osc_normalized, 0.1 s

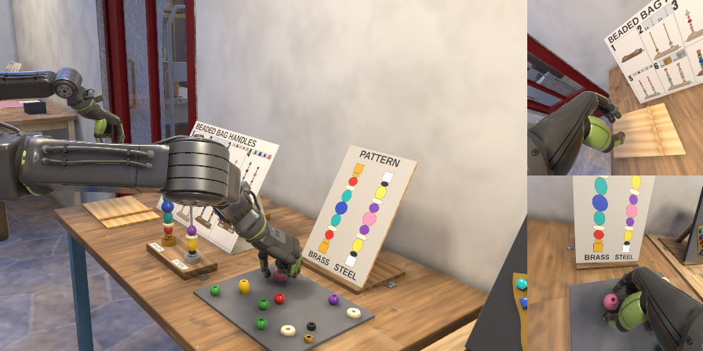R 596 -298 29, 20 22 -95, 73 -68 -1, 27, tips 15 18 125, 15 76 125, 7 44 74, -10 40 66, -21 39 60. L 522 331 207, 1 0 -100, -99 -17 -1, 25, tips 15 -27 125, 23 -67 125, 6 -66 126, -10 -40 66, -21 -39 60. Base. Camera -145 -1018 547, 66 70 -27, 73 -69 2

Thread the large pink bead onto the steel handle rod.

[0.002, -0.003, -0.004, 0.000, 0.000, 0.000, 0.43, 0.000, 0.000, 0.000, 0.000, 0.000, 0.000, 0.000, 0.000, 0.000, 0.000, 0.000, 0.000, 0.000, 0.000, 0.000, 0.000, 0.000, 0.000, 0.000, 0.000, 0.000, 0.49, 0.000, 0.000, 0.000, 0.000, 0.000, 0.000, 0.000, 0.000, 0.000, 0.000, 0.000, 0.000, 0.000, 0.000, 0.000, 0.000, 0.000, 0.000]
